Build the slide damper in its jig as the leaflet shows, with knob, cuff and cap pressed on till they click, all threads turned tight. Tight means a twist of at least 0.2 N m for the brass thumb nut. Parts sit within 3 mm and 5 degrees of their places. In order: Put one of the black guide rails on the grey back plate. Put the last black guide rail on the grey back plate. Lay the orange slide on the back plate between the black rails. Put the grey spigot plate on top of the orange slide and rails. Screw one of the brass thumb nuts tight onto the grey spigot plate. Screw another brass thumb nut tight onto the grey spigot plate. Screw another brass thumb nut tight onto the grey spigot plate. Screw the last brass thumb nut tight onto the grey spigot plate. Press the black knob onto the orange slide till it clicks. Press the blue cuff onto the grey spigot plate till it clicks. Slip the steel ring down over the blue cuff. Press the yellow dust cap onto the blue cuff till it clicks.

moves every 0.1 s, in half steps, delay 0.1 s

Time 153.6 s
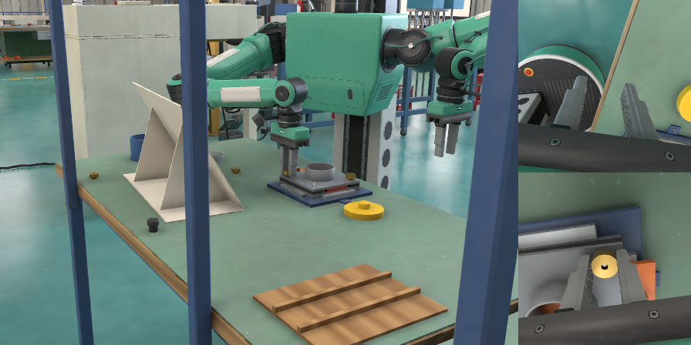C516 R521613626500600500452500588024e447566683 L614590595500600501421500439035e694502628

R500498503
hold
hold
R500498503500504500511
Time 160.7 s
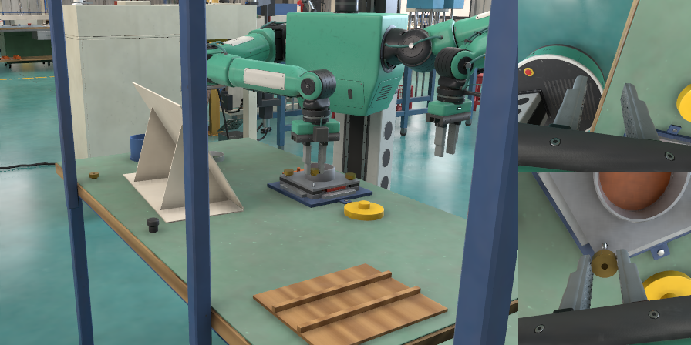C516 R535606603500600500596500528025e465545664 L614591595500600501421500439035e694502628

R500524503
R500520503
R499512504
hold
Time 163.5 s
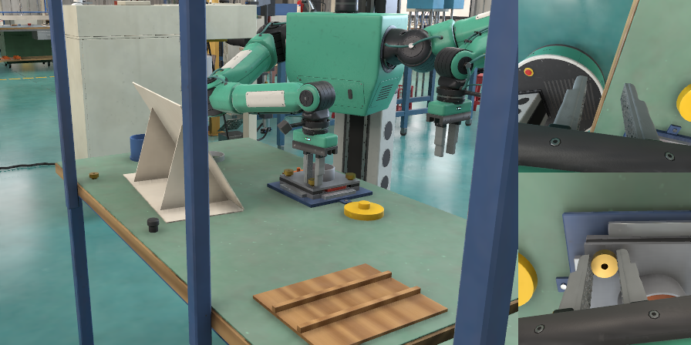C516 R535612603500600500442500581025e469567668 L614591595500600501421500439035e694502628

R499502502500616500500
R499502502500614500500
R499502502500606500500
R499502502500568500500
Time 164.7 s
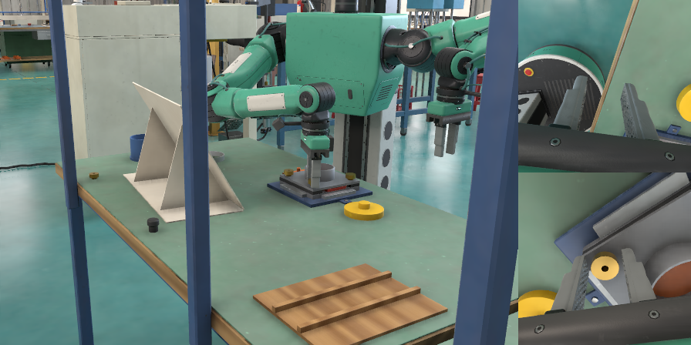C516 R535612603499600501475499597035e471571668 L614591595500600501421500439035e694502628

R500496503500382500500e494478495
R499498502500384500500
R499498502500384500500
R499498502500382500500
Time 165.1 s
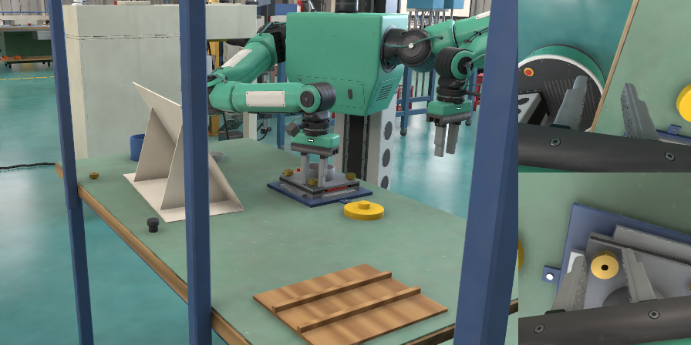C516 R535612603499600500410499543035e469565667 L614590595500600501421500439035e694502628

R500498503500384500500
R499496504500382500500
R499498504500382500500
R499498502500384500500
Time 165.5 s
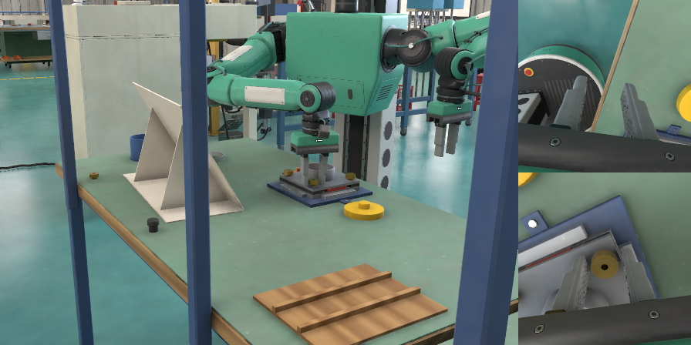C516 R535612603499600500409499459035e467559666 L614591595500600501421500439035e694502628

R499498502502384501500e500486497
R500496503502384501500
R500498503500382500500
R500498503500384500500
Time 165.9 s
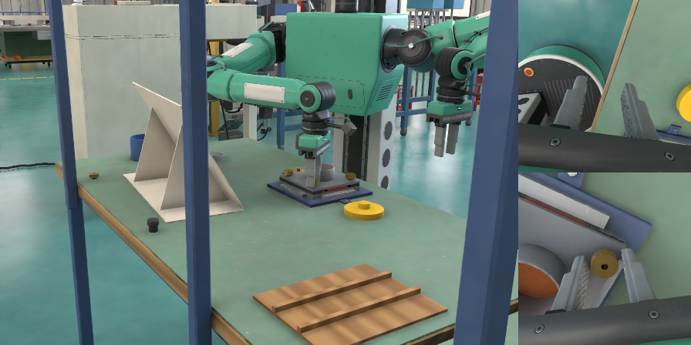C516 R535612603499600500472500404035e466556666 L614591595500600501421500439035e694502628

R499498502500384500500
R502498501500382500500
R500498503502384501500
R500498503502382501500
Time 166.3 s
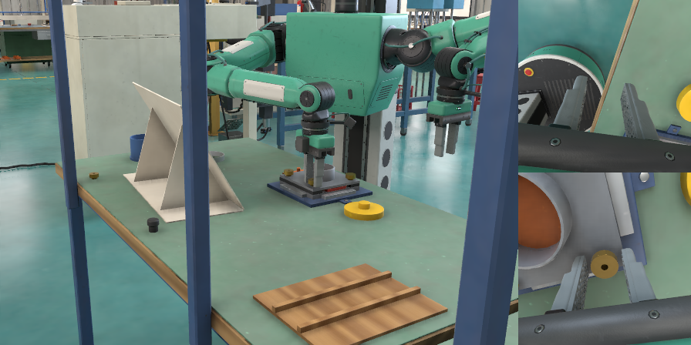C516 R535612603500600500555500416035e466552665 L614590595500600501421500439035e694502628

R500498503500384500500e501496498
R499498502500384500500
R498498503502382501500
R500496503502382501500
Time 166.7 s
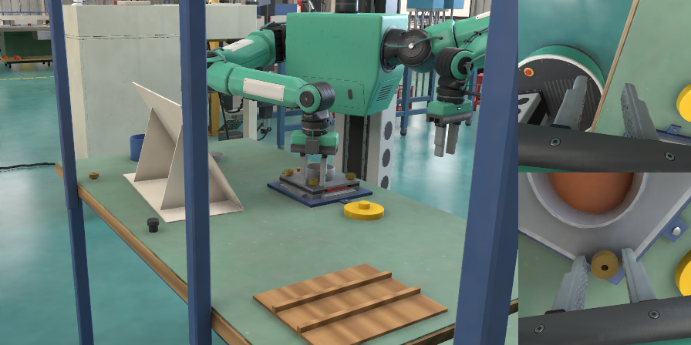C516 R535612603500600500599500487035e465550665 L614590595500600501421500439035e694502628

R500498503500392500465
R500498503500432500500
R498498503500484500500
R499498502500546500500
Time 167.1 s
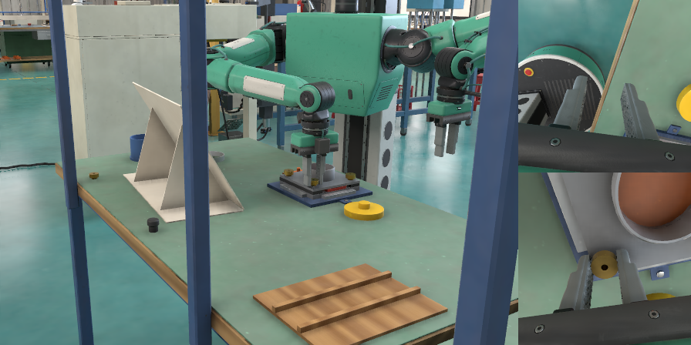C516 R535612603500600500588500547024e466547664 L614590595500600501421500439035e694502628

R499498502500594500500
R499498502500616500500
R499498502498618499500e500516503
R499498502498618499500
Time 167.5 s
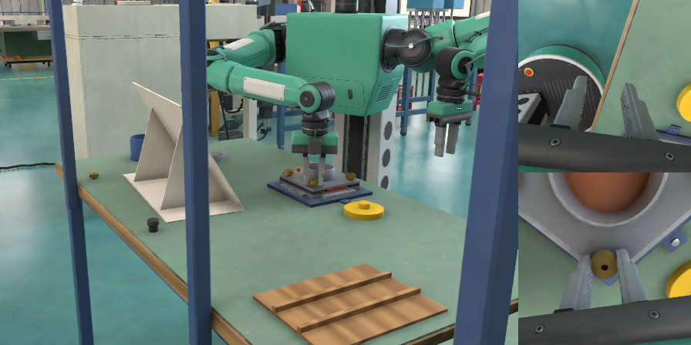C516 R535612603500600500598500482024e466548665 L614590595500600501421500439035e694502628

R499498502498620499500
R499498502498620499500
R499498502498618499500
R499498502497620500500e503520502
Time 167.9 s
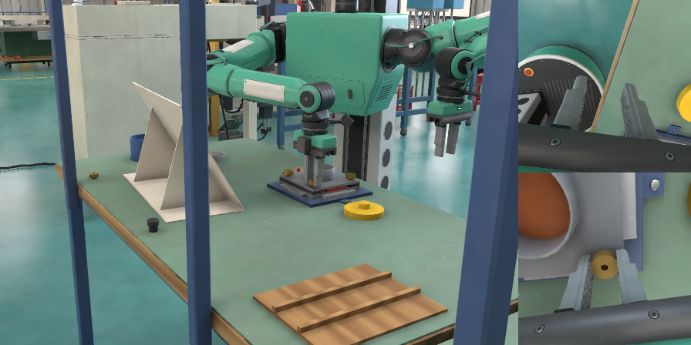C516 R535612603500600500549500413024e466551665 L614591595500600501421500439035e694502628

R499498502497620500500
R499498502497620500500
R499498502497618500500
R499498502497620500500
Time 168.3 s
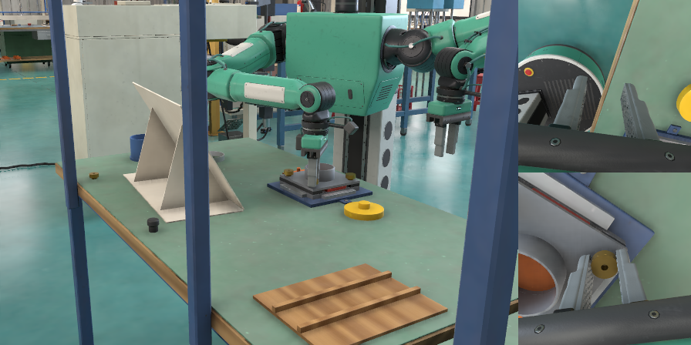C516 R535612603500600501464500407024e466555665 L614590595500600501421500439035e694502628

R498498503497620500500
R498498503497618500500
R498498503497620500500e508526503
R498498503499620502500
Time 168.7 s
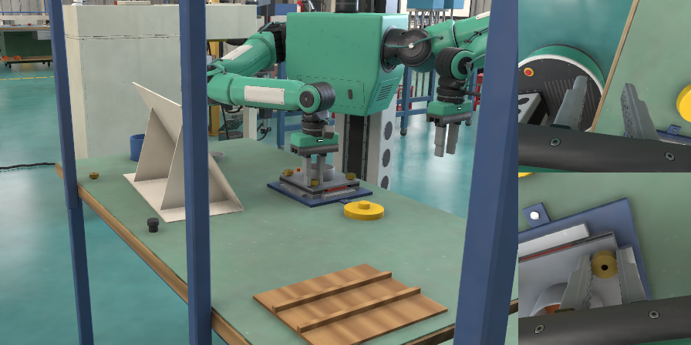C516 R535612603500600501405500469024e467559666 L614591595500600501421500439035e694502628

R498498503499618502500
R499498502499620502500
R499498502499620502500
R498498503499618502500
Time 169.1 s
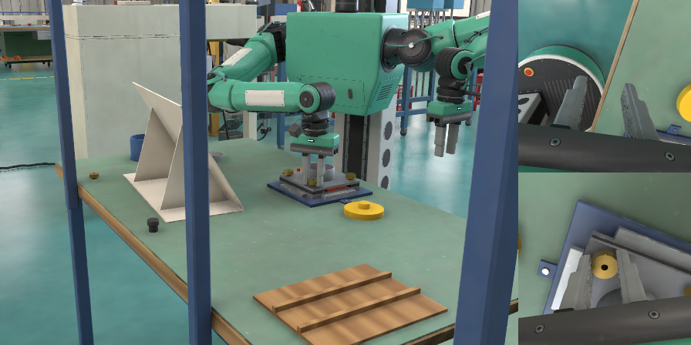C516 R535612603500600501415500553024e468564667 L614590595500600501421500439035e694502628

R498498503499620502500e515532503
R498498503499620502500
R499498502500620500500
R500498503500618500500
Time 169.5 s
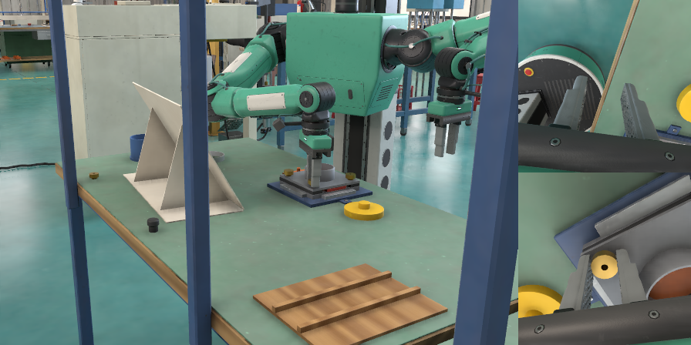C516 R535612603500600501477499597024e470570668 L614591595500600501421500439035e694502628

R500498503497612500500
R500498503499570502500
R498498503500526500500
hold
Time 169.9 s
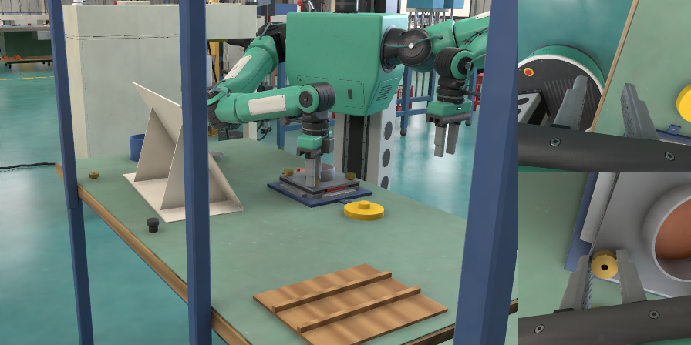C516 R535612603500600501549499587024e473576670 L614591595500600501421500439035e694502628

hold
R499498502500452500511
R499498502500402500500
R499498502500380500500
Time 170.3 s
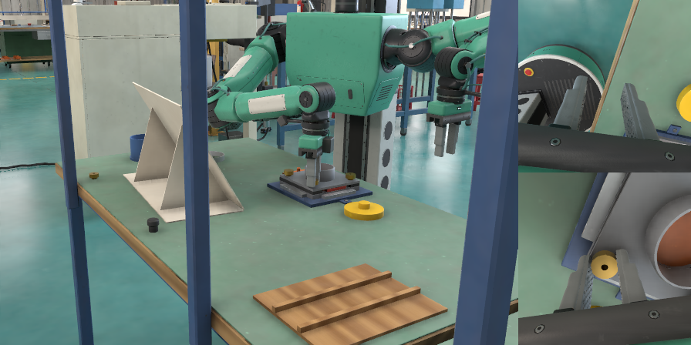C516 R535612603500600501528499596034e472575669 L614590595500600501421500439035e694502628

R500498503500380500500e490472493
R500498503500380500500
R500498503500382500500
R499498504500380500500
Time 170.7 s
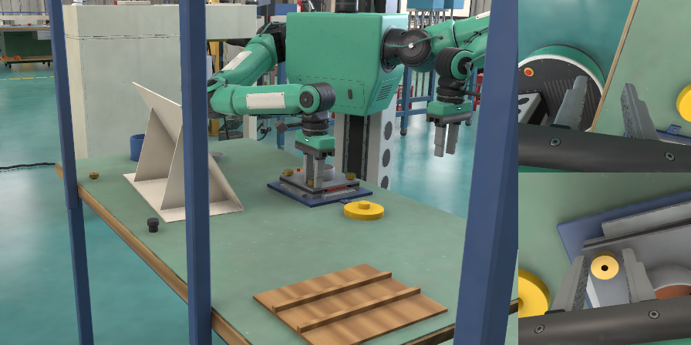C516 R535612603499600500444499583035e470568668 L614591595500600501421500439035e694502628

R500498503500380500500
R499496502500380500500
R499498502502382501500e499480494
R500498503502382501500
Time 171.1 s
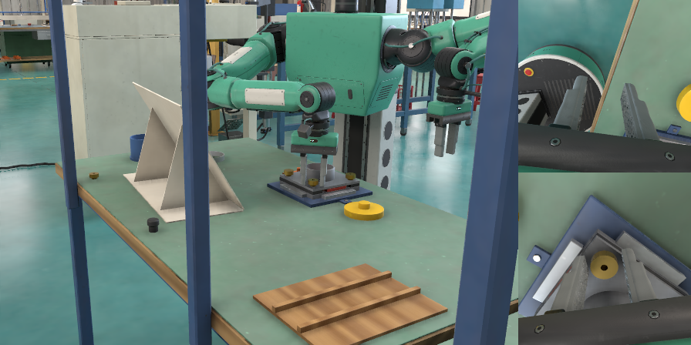C516 R535612603499600500400499509035e467562667 L614591595500600501421500439035e694502628

R500498503500382500500
R499496502500382500500
R499498502500382500500
R500498503500382500500
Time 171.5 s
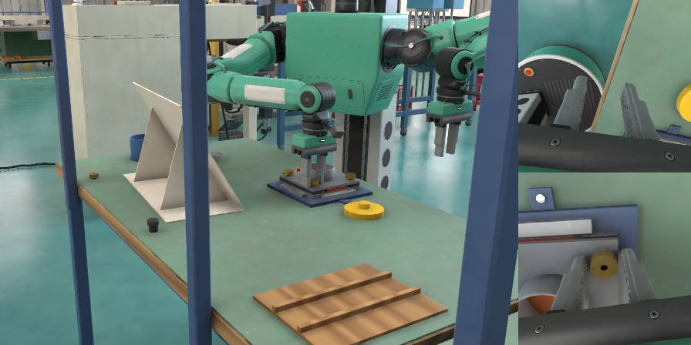C516 R535612603499600500430499429035e467557666 L614590595500600501421500439035e694502628

R500498503500382500500
R500496503502382501500e502490497
R500498503502380501500
R500498503501380498500
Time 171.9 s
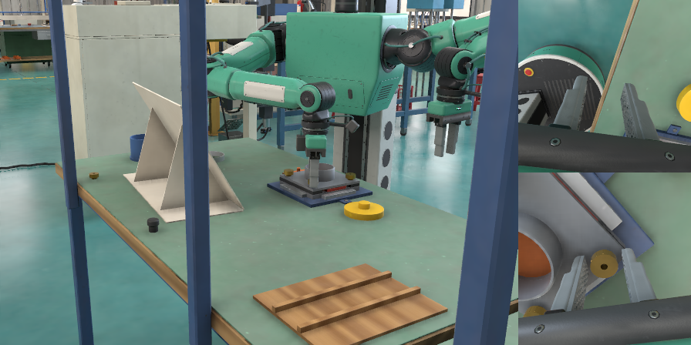C516 R535612603499600500499499400035e466553665 L614590595500600501421500439035e694502628

R499498502500380500500
R499498502500382500500
R500498503502382501500
R500498503502382501500
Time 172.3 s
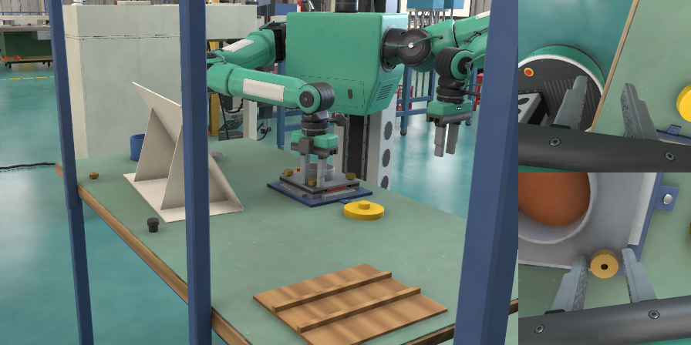C516 R535612603500600500583500444035e465550665 L614591595500600501421500439035e694502628

R500498503500390500465
R500498503500432500500
R499496504500484500500
R500498503500546500500
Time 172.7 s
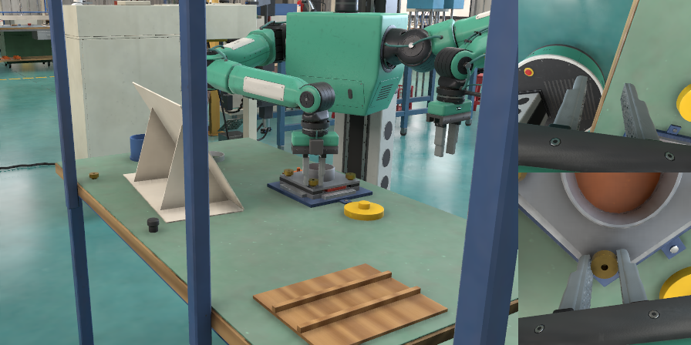C516 R535613603500600500600500503025e466548665 L614591595500600501421500439035e694502628

R500498503500594500500e506516499
R500498503498616499500
R499498502498618499500
R499498502498620499500
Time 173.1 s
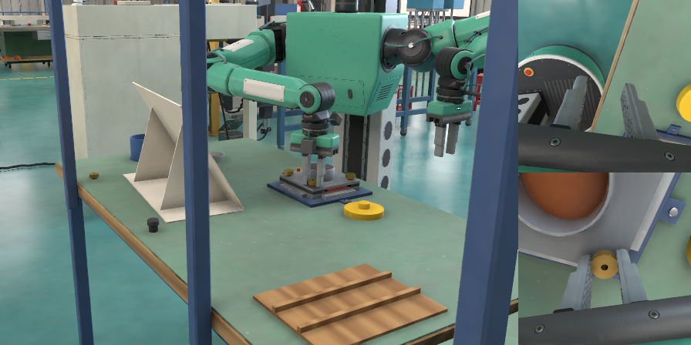C516 R535613603500600500581500441025e466550665 L614591595500600501421500439035e694502628

R499498502498620499500
R500498503498620499500
R500498503497618500500
R499498502497620500500e502522504
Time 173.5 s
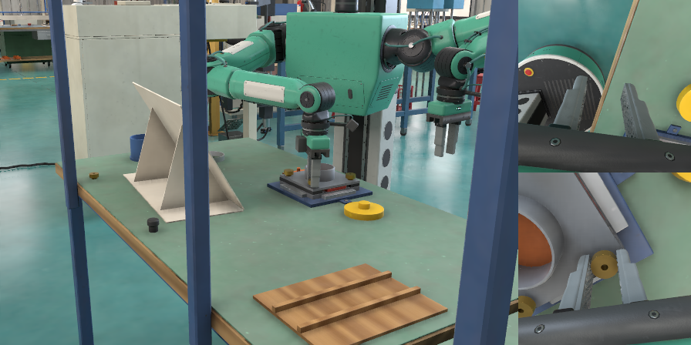C516 R535613603500600501505501400025e466552665 L614590595500600501421500439035e694502628

R499498502497618500500
R499498502497618500500
R499498502497620500500
R499498502497620500500
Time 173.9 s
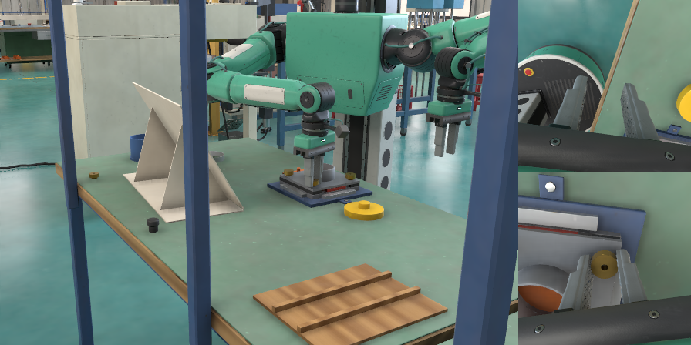C516 R535613603500600501427500432025e467557666 L614590595500600501421500439035e694502628

R499498502497620500500
R499498502497620500500e508526503
R499498502499616502500
R499498502499618502500
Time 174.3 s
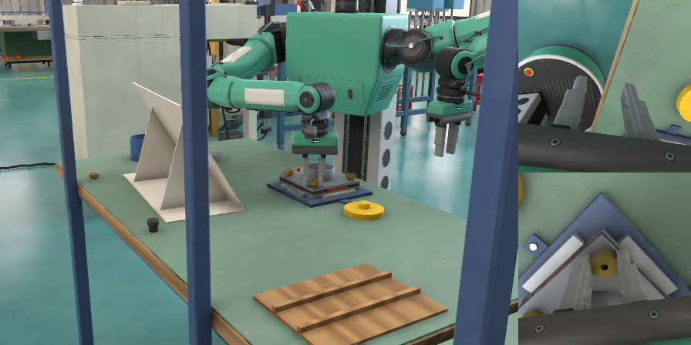C516 R535613603500600501401500514025e467561667 L614591595500600501421500439035e694502628

R499498502499618502500
R499498502499620502500
R499498502499620502500e514532505
R499498502499620502500
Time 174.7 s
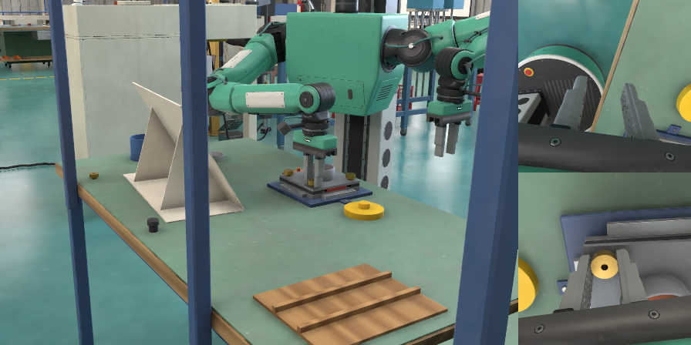C516 R535613603500600501447499585025e469566668 L614590595500600501421500439035e694502628

R498498503499618502500
R498498503498618499500
R498498503498610499500
R498498503499570502500
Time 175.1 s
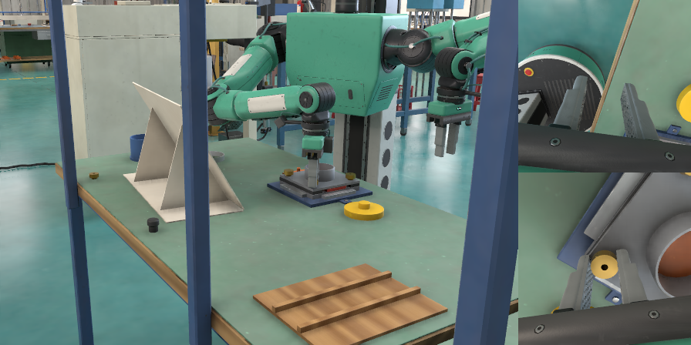C516 R535613603500600501531499595025e471573669 L614591595500600501421500439035e694502628

R498498503499526502500
hold
hold
R498498503500450500510
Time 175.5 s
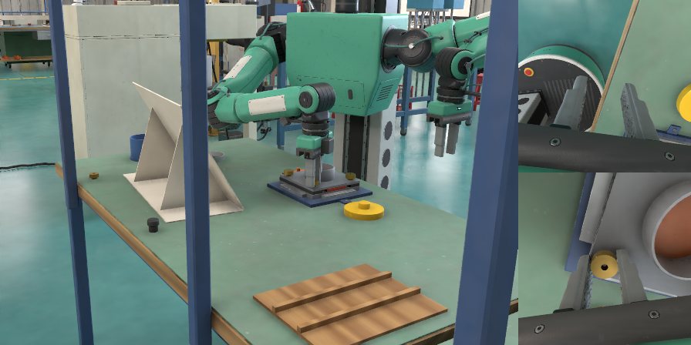C516 R535613603500600501551499586025e473576670 L614591595500600501421500439035e694502628

R498498503500402500500
R500498503500380500500
R503498502500380500500
R500498503499380502500
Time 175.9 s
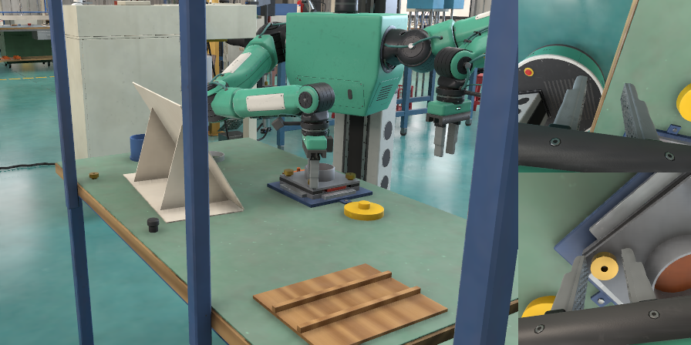C516 R535613603500600501485499599035e470571669 L614591595500600501421500439035e694502628

R499498502500382500500e494476495
R500498503500382500500
R500496503500382500500
R499496502500382500500
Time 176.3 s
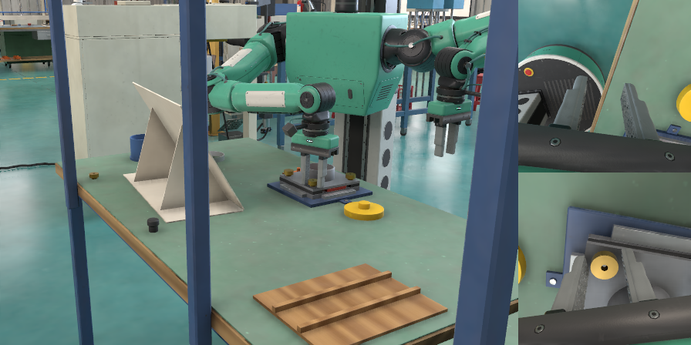C516 R535613603499600500414499551035e468565667 L614590595500600501421500439035e694502628

R499498502500382500500
R500498503500380500500
R500498503502382501500e497482498
R499498502502380501500
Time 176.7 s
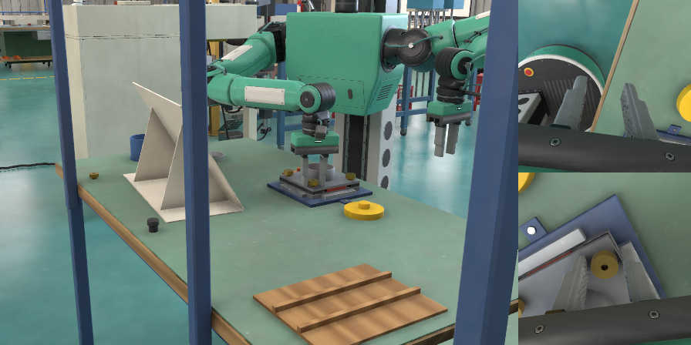C516 R535613603499600500406499467035e467559666 L614591595500600501421500439035e694502628

R500498503500382500500
R500496503500382500500
R500498503500380500500
R499498502500380500500
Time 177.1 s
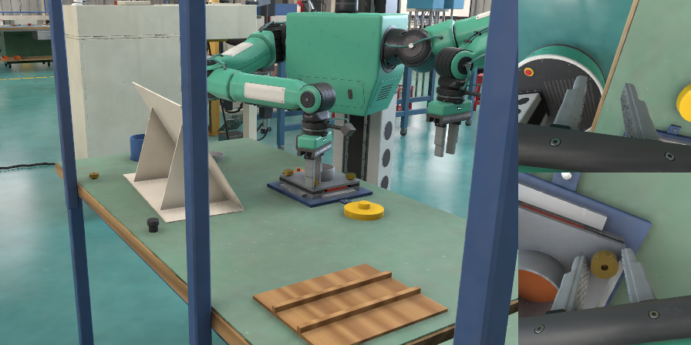C516 R535613603499600500465499406035e466555666 L614590595500600501421500439035e694502628

R499498502502382501500e501492498
R500498503502382501500
R500498503500380500500
R500498503500380500500
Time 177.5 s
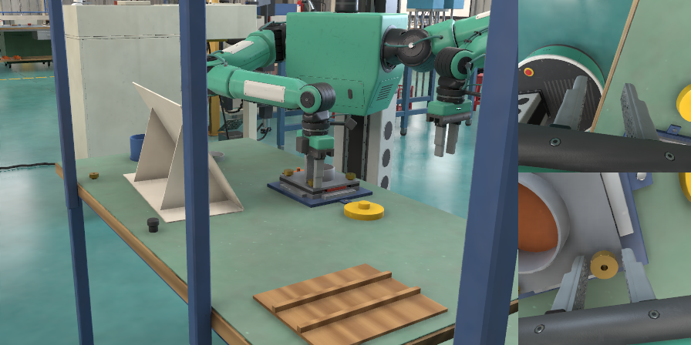C516 R535613603499600500550500414035e466552665 L614590595500600501421500439035e694502628

R500496503502380501500
R500498503502380501500
R499498502500390500465
R499498502500432500500
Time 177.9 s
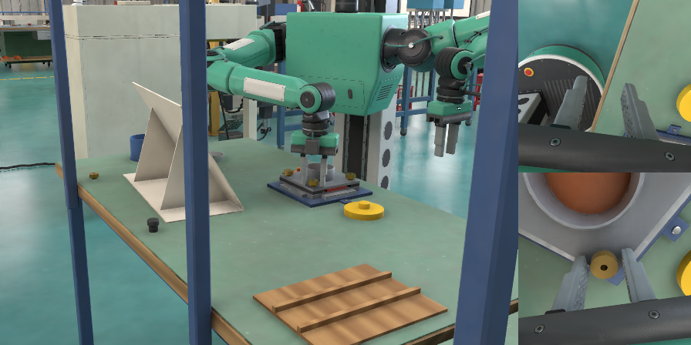C516 R535613603500600500599500484035e466549665 L614591595500600501421500439035e694502628

R499498504500486500500
R499498504500546500500
R500498503500594500500
R500498503500616500500e504520501
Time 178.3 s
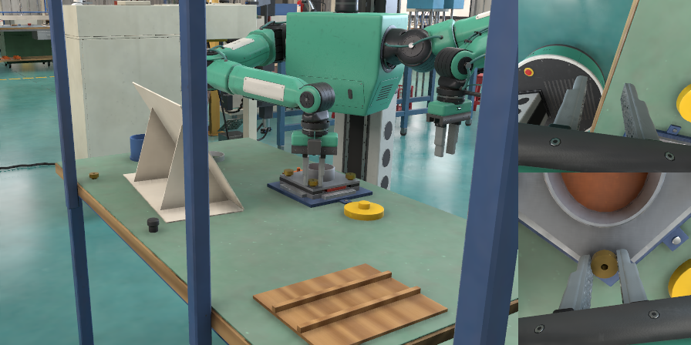C516 R535613603500600500598500480025e466548665 L614591595500600501421500439035e694502628

R500498503498620499500
R500498503498620499500
R500498503498620499500
R500498503498618499500
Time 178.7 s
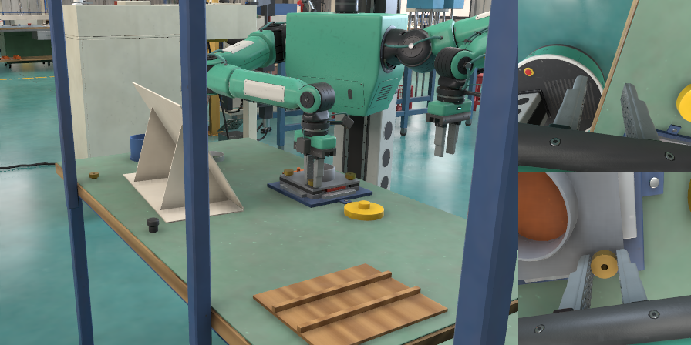C516 R535613603499600500547501412025e466551665 L614590595500600501421500439035e694502628

R500498503498620499500
R500498503497620500500
R500498503497618500500
R499498502497618500500e505524504
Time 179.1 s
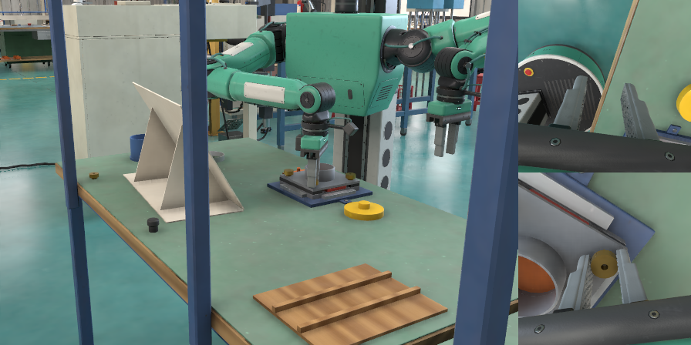C516 R535613603499600501461501408025e466554665 L614590595500600501421500439035e694502628

R499498502497618500500
R499498502497620500500
R499498502497618500500
R499498502497620500500
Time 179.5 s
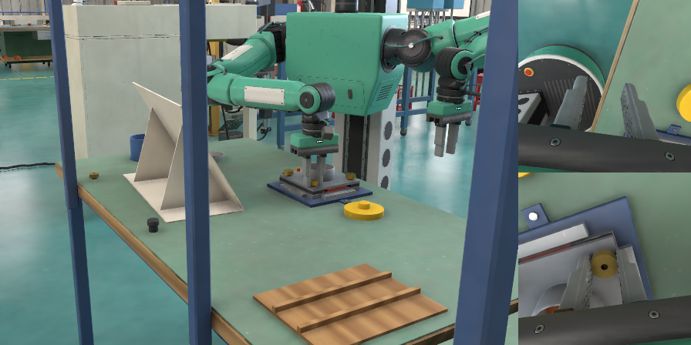C516 R535613603500600501405500470025e467559666 L614591595500600501421500439035e694502628

R499498502497620500500
R499498502499618502500
R499498502499620502500e512530504
R499498502499620502500
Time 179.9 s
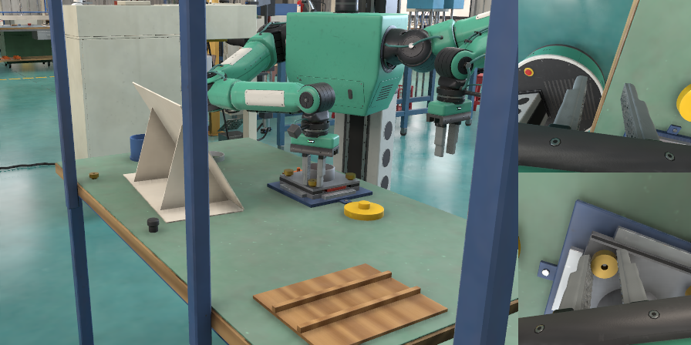C516 R535613603500600501416500555025e468563667 L614590595500600501421500439035e694502628

R499498502499620502500
R499498502499620502500
R498498503499618502500
R498498503499620502500
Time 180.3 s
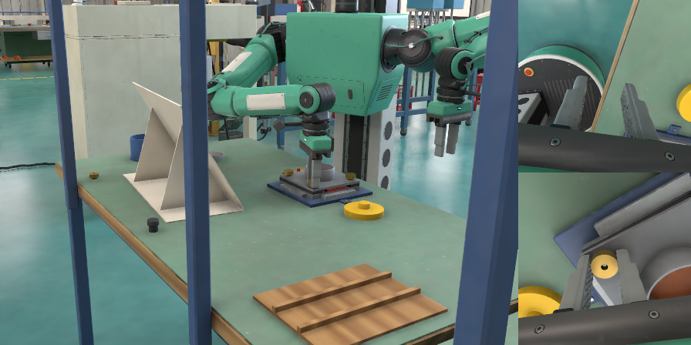C516 R536613603500600501489499599025e470570668 L614591595500600501421500439035e694502628

R498498503500612500500
R498498503498570499500
hold
R498498503500504500500
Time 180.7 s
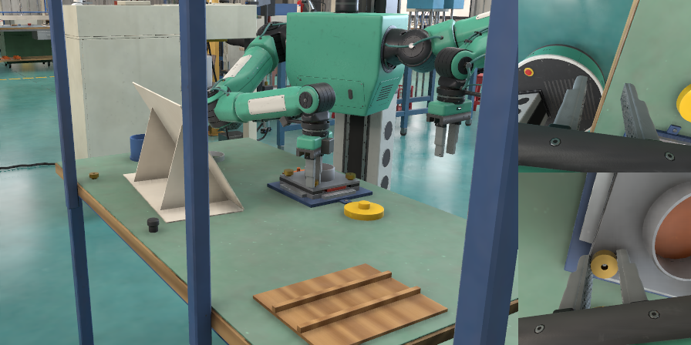C516 R536613603500600501550499587025e472575669 L614591595500600501421500439035e694502628

hold
hold
R498498503499450502510
R498498503499402502500
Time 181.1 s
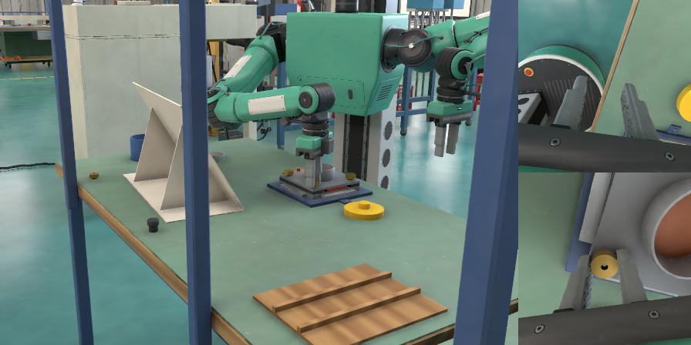C516 R536613603500600500549499587025e472575670 L614591595500600501421500439035e694502628

R499498504502384501500
R502498504502384501500e494472491
R502498501500382500500
R499498502500384500500
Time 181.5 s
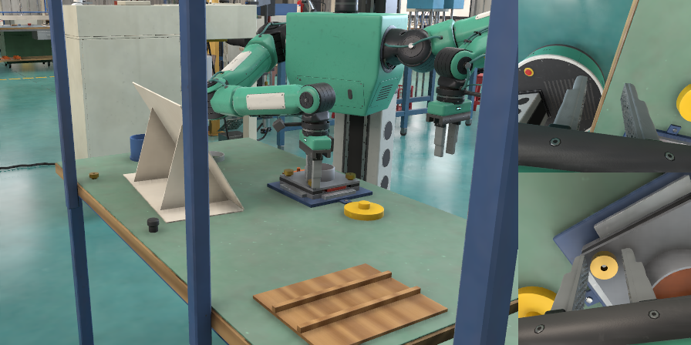C516 R535613603499600501466499594035e470569668 L614591595500600501421500439035e694502628

R499496502500384500500
R499498502500382500500
R500498503500384500500
R500498503502384501500e498482496
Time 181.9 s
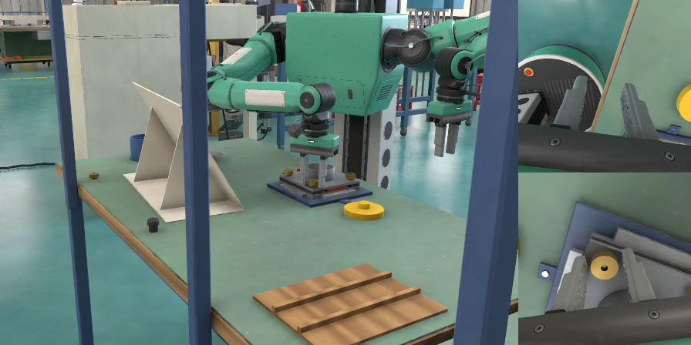C516 R535613603499600500407499536035e468563667 L614590595500600501421500439035e694502628

R500498503502384501500
R500496503500384500500
R499496502500384500500
R498498503500384500500
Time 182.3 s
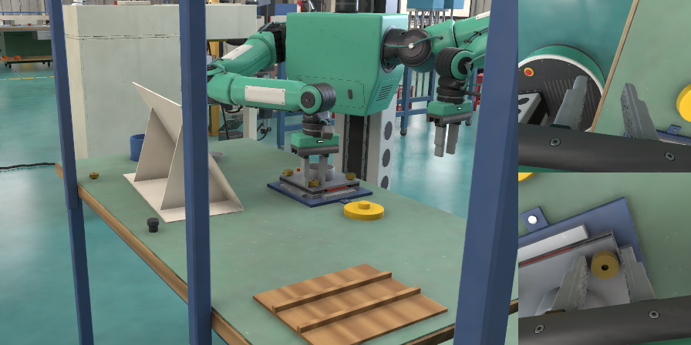C516 R535613603499600500412499452035e467558666 L614591595500600501421500439035e694502628

R500498503500384500500
R500498503502382501500
R500498503502382501500e502490497
R500498503501384498500
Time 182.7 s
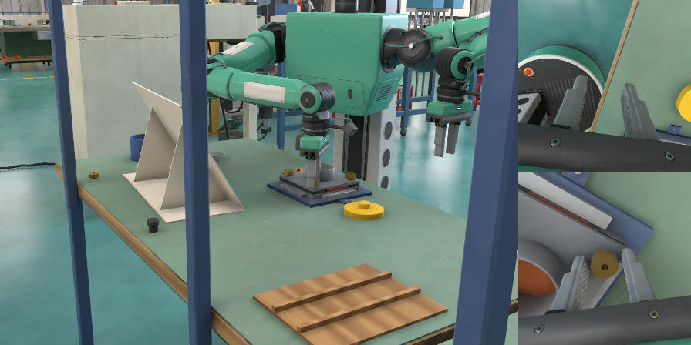C516 R535613603499600500479499402035e466554665 L614590595500600501421500439035e694502628

R500498503501384498500
R499498502500384500500
R499498502500382500500
R500498503502384501500
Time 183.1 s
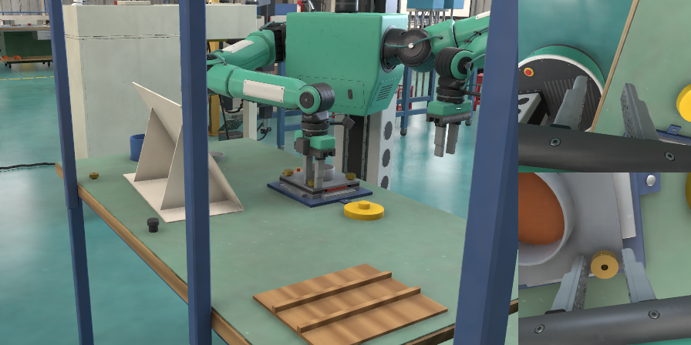C516 R535613603500600500560500420035e466551665 L614591595500600501421500439035e694502628

R500498503502384501500
R500498503500392500465
R499496502500432500500
R499496502500484500500
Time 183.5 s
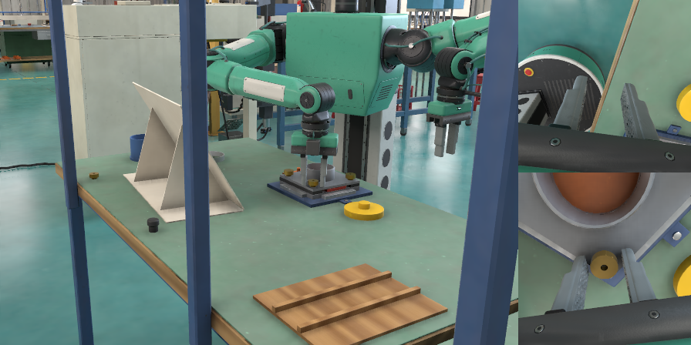C516 R535613603500600500599500487026e466548665 L614591595500600501421500439035e694502628

R499498502500542500500
R499498502498586499500
R499498502497606500500e500516503
R499498502500610500500
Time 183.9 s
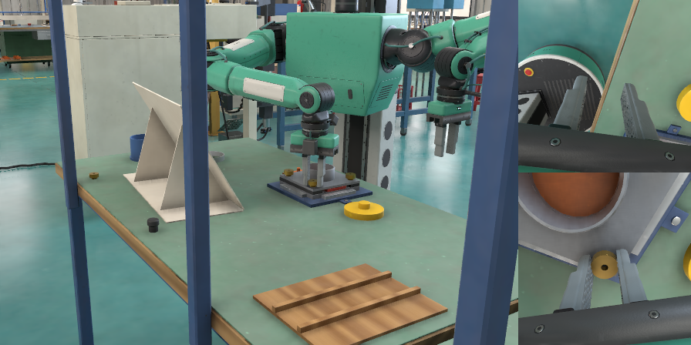C516 R535613603500600500588500452024e466549665 L614590595500600501421500439035e694502628

R499498502498612499500
R499498502498610499500
R499498502498610499500
R499498502498610499500
